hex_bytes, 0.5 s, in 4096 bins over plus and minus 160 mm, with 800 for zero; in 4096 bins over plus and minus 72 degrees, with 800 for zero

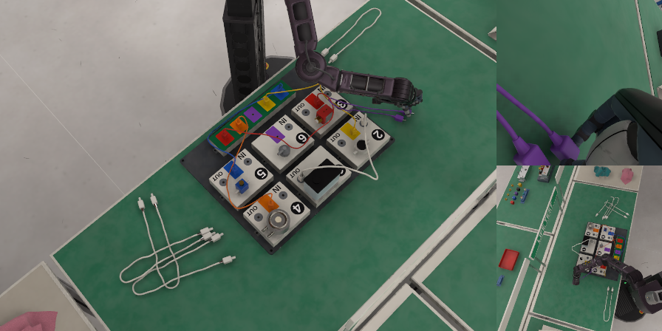R 439 1468 900, 30 91 -29, 33 19 93, 5, tips 13 26 104, 14 50 105, 6 37 54, -8 33 50, -18 33 45. Base. Camera 1486, -5 90 44, 100 5 0

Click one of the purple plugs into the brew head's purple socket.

80C87B7F781580B82CFFF80080080080080080080180E7EE7FA80B7F27FC80D7F2800800800
